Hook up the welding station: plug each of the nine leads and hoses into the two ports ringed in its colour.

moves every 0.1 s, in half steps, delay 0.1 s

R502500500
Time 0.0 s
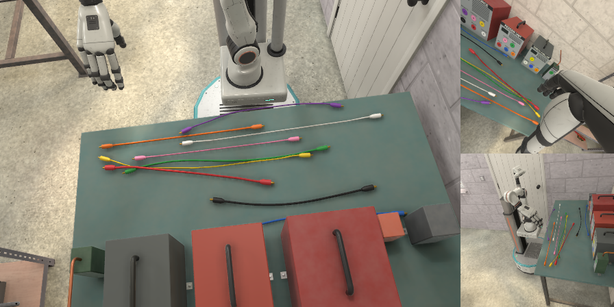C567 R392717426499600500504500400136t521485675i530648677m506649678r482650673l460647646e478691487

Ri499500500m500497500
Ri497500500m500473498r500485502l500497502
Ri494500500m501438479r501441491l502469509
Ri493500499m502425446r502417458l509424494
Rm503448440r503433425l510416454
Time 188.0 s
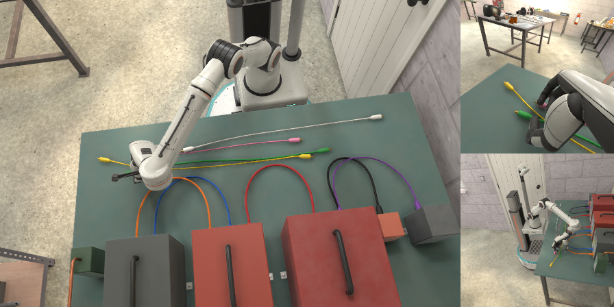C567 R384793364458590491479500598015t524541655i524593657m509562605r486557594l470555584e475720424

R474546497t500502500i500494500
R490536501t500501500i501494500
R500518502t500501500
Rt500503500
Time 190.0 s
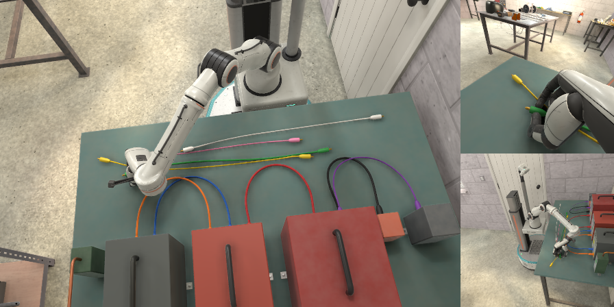C567 R379803363458590490478501598002t524549654i526581656m509563589r486560580l469559573e472723422

Rt501511495i502489494
Rt501513495i502488494
R500498502
R500480500t502512495
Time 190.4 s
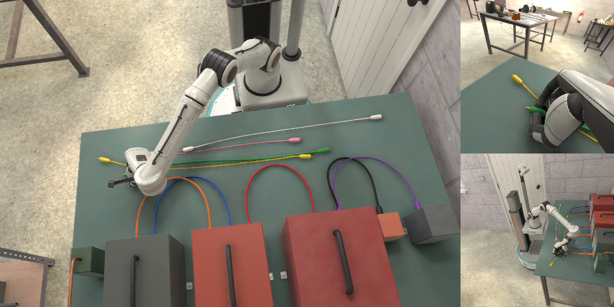C567 R379803363458590490478501598002t524549654i526580656m509564589r485561580l469559572e472723422

R500458498500498500500t502511496i502489495
R492438479500492502500t501507497i501493497r500500499l500500499
R481430456502486502500t501505498i501494498
R476440438502478502500t501507498i501493497
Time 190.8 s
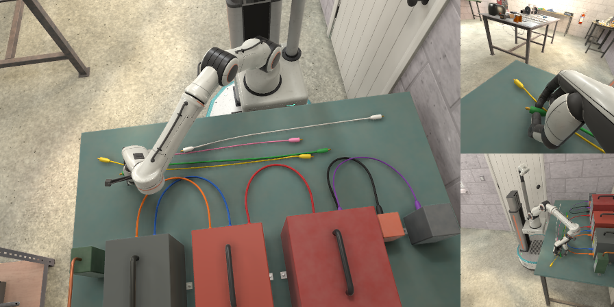C567 R377793360458590488474500597002t524549654i526581657m509564589r485561579l469559572e472724421

R473454430502470504500t501508497i501491496l501500500
R478466436503466506500t501510496i502490495
R482472445501464508500t501511495i502489494
R485474453499462508500t502512495i502489494
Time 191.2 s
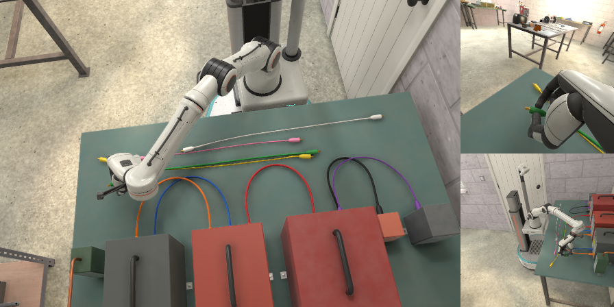C567 R372784345459590483454497589002t524549655i526580657m509564589r486561579l469559572e472729418

R488476457499460508500t502513494i502488493
R490476459501462506500i502488494
R490478461501462506500
R488478461499462506500
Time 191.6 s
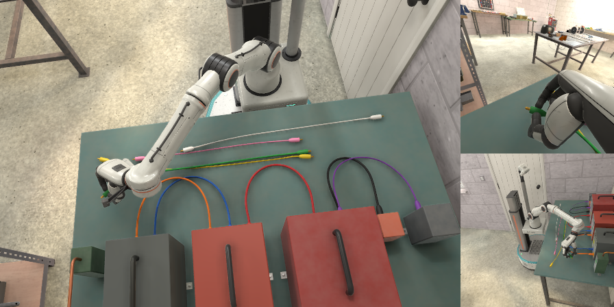C567 R369780337461588474434493575002t524549654i526580657m509564589r486561579l469559572e473725420

R488478463497462506500
R490478463497462506500
R490482461497462506500
R490482461497462506500
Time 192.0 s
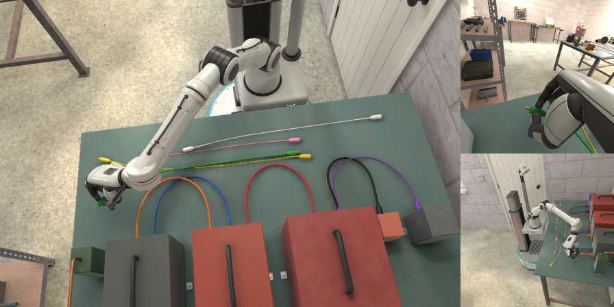C567 R367776327466587464416490554002t524549654i526580657m509564589r486561579l469559572e474721423

R490482461497462506500
R492482461497462506500
R492484459497462506500
R492488457495462507500
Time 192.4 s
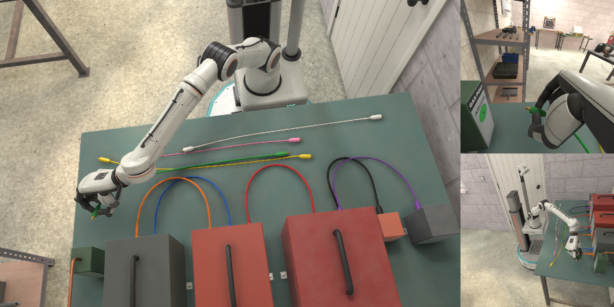C567 R365773318474586456405486529002t524549654i526580657m509564589r486561579l469559572e473719426

R494492458494464505500
R496500462494468505500
R497508466494474505500
R499518472496482502500
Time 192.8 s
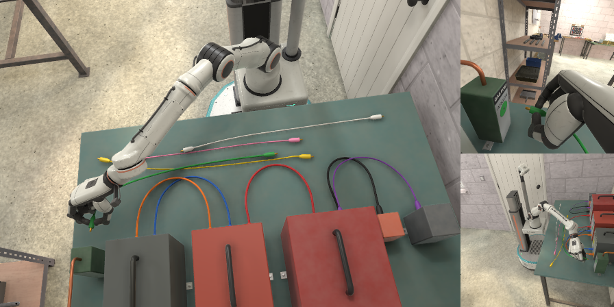C567 R364773307485584448402483501002t524549654i526580657m509564589r486561579l469559572e468722426

R502518480496488502500
R503512490
R502504500498496500500t501511495i502489494
R502496502498498500500t501507497i501493496
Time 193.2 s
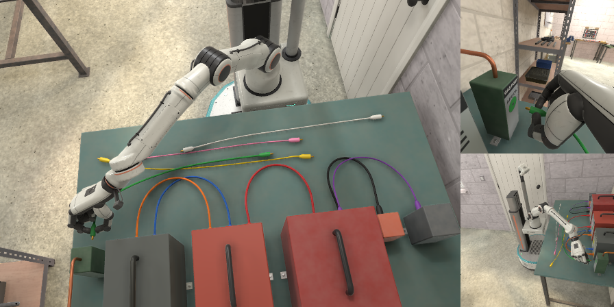C567 R364776303488583446402481494002t524549654i526580657m509564589r486561579l469559572e467724425

Rt501506498i501494497
hold
hold
R501496492
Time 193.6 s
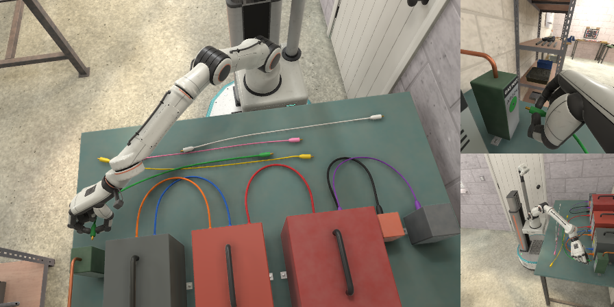C567 R364776303488583445402481494003t524548655i526580657m509564589r486561579l469559572e467724425

R503496474500498500500
R505496465
R505498471500498500500t500508497i501493497
R504496481t501509496i502492496
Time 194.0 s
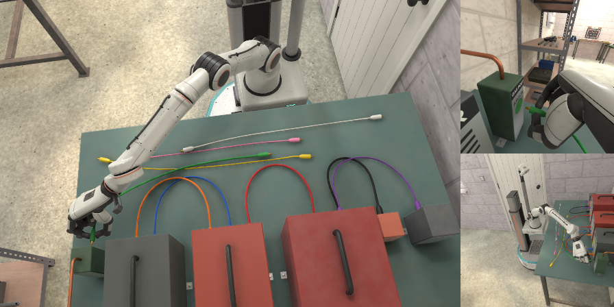C567 R364776298489583446402482493003t524548655i526580657m509564589r486561579l469559572e466728422

R503494490t501510495i502491495
R503496494t500506497i501494497
R502496496
R502498496
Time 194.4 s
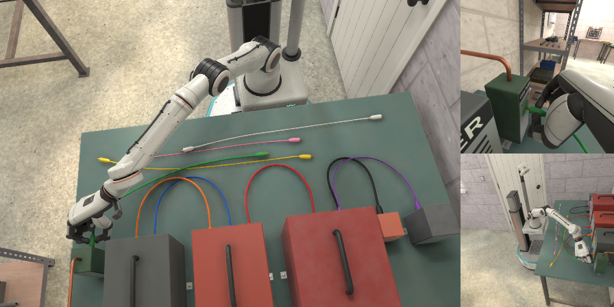C567 R365776294489583445402482492003t524548655i526580657m509564589r486561579l469559572e465732419

Rt501507497
R504496498
R504492498t501508497i501493497
R506490495t502510496i502491496
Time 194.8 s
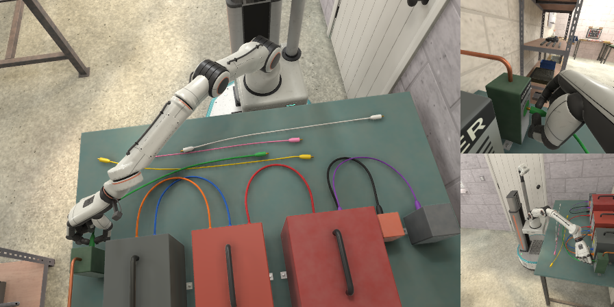C567 R365776294489583445402482492003t524548654i526580657m509564589r486561579l469559572e465733419

R506488495t502511496i502490495
R506490497t502512495
Rt503513495i502488494
hold
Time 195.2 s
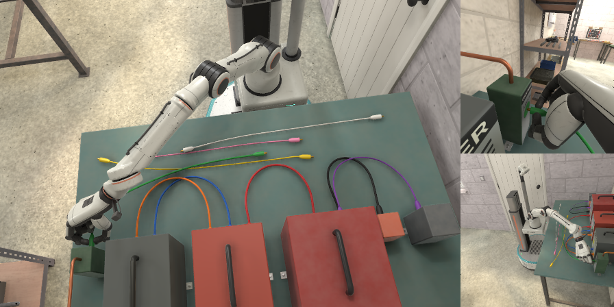C567 R365775294489583445402482492002t523549654i526580657m509564589r486561579l469559572e465733419

hold
R505492493t503514494i503486493
R507492487t503517492i503484491
R509494485t504517492
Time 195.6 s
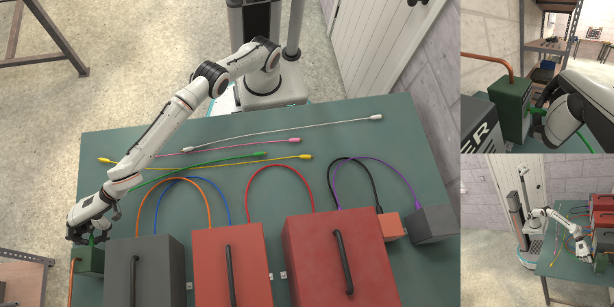C567 R365775293489583445402482492001t523550654i526580657m509564589r486561579l469559572e465733419

R509496485i503483491
R510496483
R510496483
R510496483
